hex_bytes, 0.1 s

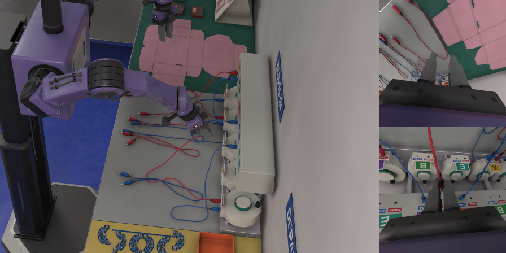R 179 1317 1325, 55 83 14, -25 0 97, 11. L 22 1297 1846, 12 98 -12, 69 0 72, 27. Base. Camera 2329, 6 70 71, 100 -9 0

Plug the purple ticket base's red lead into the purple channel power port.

77B7E685186D7FF898FFF800800800800800800B697FE8007FE
